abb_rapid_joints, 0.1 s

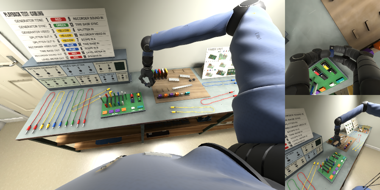R joints 102 30 -115 107 -70 4 -67, 731 -124 87, 1 -1 -100, -62 -78 0, 6, tips 0 -17 159, 15 12 161, -15 12 160. Torso joints 703. Base. Head -7 52. Camera 132 -14 711, 61 -7 -79, -12 -99 0
MoveAbsJ [101.8,30.2,-114.7,106.6,-69.6,3.8,-66.7], vmax, fine, tool0;
g_MoveTo 6.3;
Set_thumb [0.0,-16.6,159.4];
Set_index [15.2,12.1,160.6];
Set_middle [-15.2,12.2,160.3];
Set_torso [702.8];
Set_base [0.0,0.0,0.0];
Set_head [-7.0,51.8];

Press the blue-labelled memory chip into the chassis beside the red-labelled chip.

MoveAbsJ [102.9,27.0,-113.5,110.8,-69.9,4.4,-74.0], vmax, fine, tool0;
g_MoveTo 0.0;
Set_thumb [0.0,-2.6,150.4];
Set_index [15.2,0.1,153.6];
Set_middle [-15.2,2.8,155.2];
Set_base [0.1,0.0,0.0];
